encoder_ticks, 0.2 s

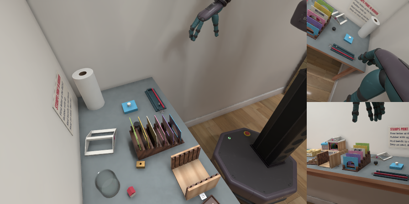R joints 87 45 34 118 63 11 -127, 360 -288 323, 0 0 -100, 100 0 0, 96, tips 15 -12 123, 21 106 124, 4 106 125, -13 107 122, -28 104 102. Torso joints 904. Base. Camera 752 406 628, -12 -72 -68, -97 23 -7
3043,2564,2436,3395,2763,2172,608,96,15,-12,123,21,106,124,4,106,125,-13,107,122,-28,104,102,904,0,0,2048

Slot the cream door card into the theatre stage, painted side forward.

3047,2570,2439,3394,2760,2169,607,96,15,-12,123,21,106,124,4,106,125,-13,107,122,-28,104,102,896,0,0,2048
